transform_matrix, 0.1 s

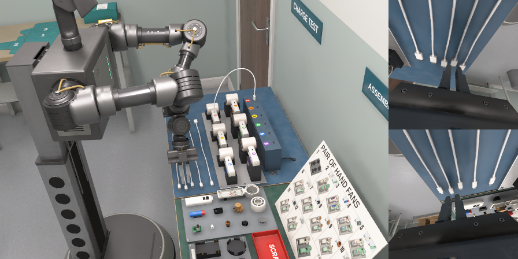R 398 -140 30, 7 -48 -87, 99 14 0, 10. L 335 272 31, -7 47 -88, -99 -15 0, 12. Base. Camera 547 -1313 1105, -7 81 -58, 100 3 -8
right matrix: -0.121 0.990 0.071 0.398 0.864 0.140 -0.483 -0.140 -0.488 0.003 -0.873 0.030; gripper: 0.010
left matrix: 0.132 -0.989 -0.074 0.335 -0.869 -0.151 0.472 0.272 -0.477 0.002 -0.879 0.031; gripper: 0.012
base: 0.000 0.000 0.000

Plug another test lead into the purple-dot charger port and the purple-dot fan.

right matrix: -0.120 0.990 0.070 0.398 0.866 0.139 -0.481 -0.140 -0.486 0.003 -0.874 0.030; gripper: 0.017
left matrix: 0.132 -0.989 -0.074 0.335 -0.869 -0.151 0.472 0.272 -0.477 0.002 -0.879 0.030; gripper: 0.021
